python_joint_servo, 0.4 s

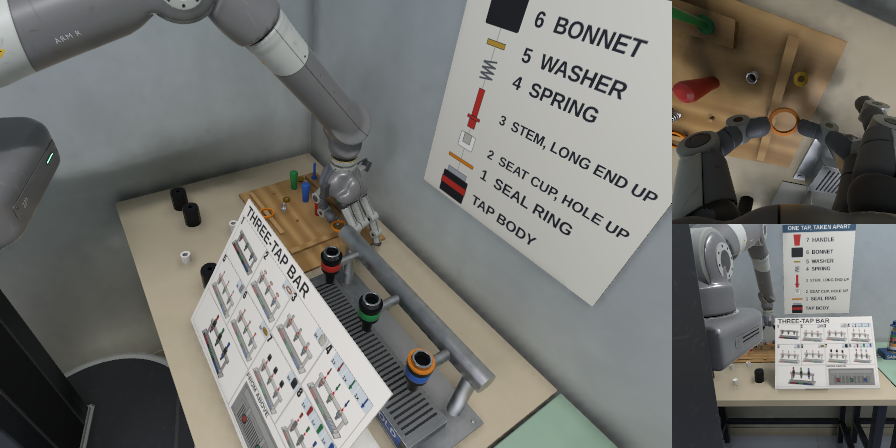R joints -9 64 5 75 -19 48 61, 701 137 57, 1 0 -100, 53 -85 0, 33, tips 0 -29 158, 30 100 173, 0 27 160, -30 100 173. Torso joints 885. Camera 473 -584 703, 22 73 -65, 97 -24 6
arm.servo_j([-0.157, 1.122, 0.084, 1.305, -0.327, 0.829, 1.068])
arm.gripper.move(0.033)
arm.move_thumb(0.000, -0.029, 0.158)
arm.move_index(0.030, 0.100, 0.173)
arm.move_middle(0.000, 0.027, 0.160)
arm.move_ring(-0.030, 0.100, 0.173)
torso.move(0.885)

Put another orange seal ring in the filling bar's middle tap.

arm.servo_j([-0.078, 1.107, 0.055, 1.154, -0.331, 1.029, 1.062])
arm.gripper.move(0.018)
arm.move_thumb(0.000, -0.027, 0.157)
arm.move_middle(0.000, 0.024, 0.159)
